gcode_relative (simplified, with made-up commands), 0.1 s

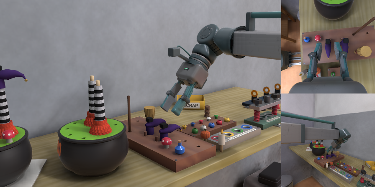R 931 51 899, 5 66 -75, 100 -7 0, 35. Camera 315 629 1152, 77 -59 -24, -61 -79 -3

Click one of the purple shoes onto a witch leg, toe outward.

G91 G1 X-0.2 Y1.9 Z-2.5
